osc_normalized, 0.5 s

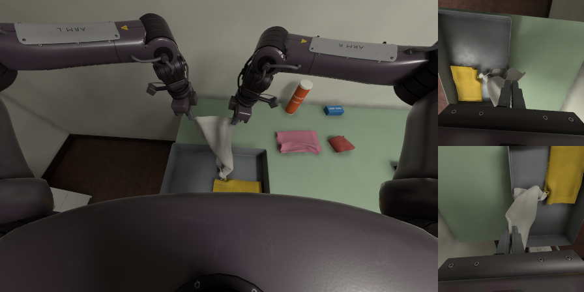R 479 -59 306, 5 20 -98, -100 9 -4, 3. L 493 110 317, 3 -11 -99, 100 -8 3, 2. Base. Head 0 62. Camera 122 1 772, 46 0 -89, 0 -100 0

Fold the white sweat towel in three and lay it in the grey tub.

[0.105, -0.227, 0.002, 0.001, 0.001, -0.024, 1.00, 0.129, -0.229, 0.003, 0.003, -0.006, -0.034, 1.00, -0.114, 0.167, 0.027, 0.000, 0.000]
